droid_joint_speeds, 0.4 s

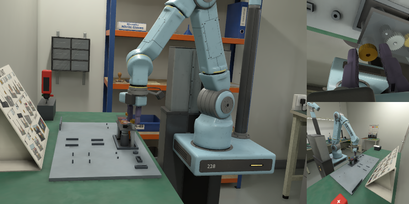R joints 67 13 -9 134 -6 39 -31, 142 -324 115, 0 0 -100, -86 -52 0, 29. Torso joints 497. Base. Camera 1244 -527 383, -96 23 -18, 22 97 6

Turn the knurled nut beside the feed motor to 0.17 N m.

[0.47, -0.04, 0.48, 0.06, -0.19, -0.03, -1.76, 0.60, 0.002, 0.000, 0.000, 0.000]
